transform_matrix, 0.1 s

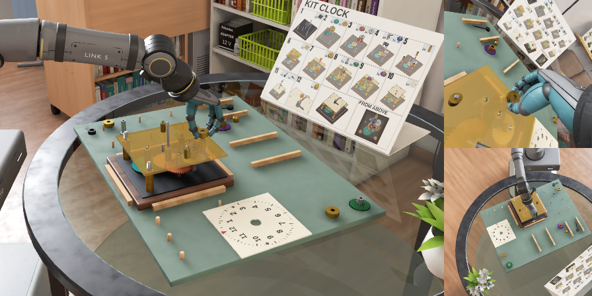R 615 -34 99, 0 -1 -100, 87 48 -1, 18, tips 10 22 104, 20 54 105, 5 53 104. Base. Camera 574 -1083 649, 7 87 -49, 100 -6 3
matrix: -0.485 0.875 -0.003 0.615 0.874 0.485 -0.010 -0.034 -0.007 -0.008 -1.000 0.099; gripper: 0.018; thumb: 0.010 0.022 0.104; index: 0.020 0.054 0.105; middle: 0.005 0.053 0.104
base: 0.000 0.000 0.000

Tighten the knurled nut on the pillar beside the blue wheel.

matrix: 0.087 0.996 -0.004 0.614 0.996 -0.087 0.001 -0.033 0.001 -0.004 -1.000 0.098; gripper: 0.003; thumb: 0.015 0.040 0.099; index: 0.019 0.046 0.103; middle: 0.005 0.046 0.103
